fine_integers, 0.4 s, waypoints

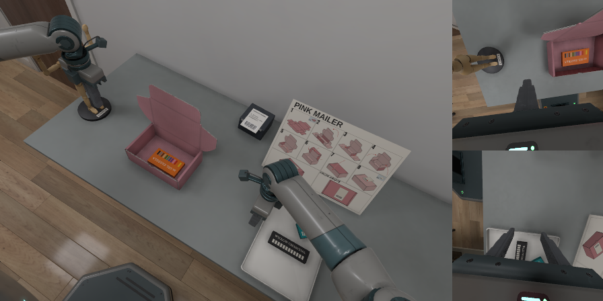R 577 -314 119, 0 0 -100, 100 -2 0, 72. L 594 334 222, 0 0 -100, -3 -100 0, 0. Base. Camera 239 -290 918, 51 19 -84, 48 -87 10
57678,-31362,11857,-22378,-22041,-3,7212,59437,33372,22153,-31410,464,-39,0,0,0,0

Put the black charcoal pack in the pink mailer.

56295,-46140,8755,-22241,-22138,12,6912,59449,33345,22158,-31404,464,-39,31,0,0,0
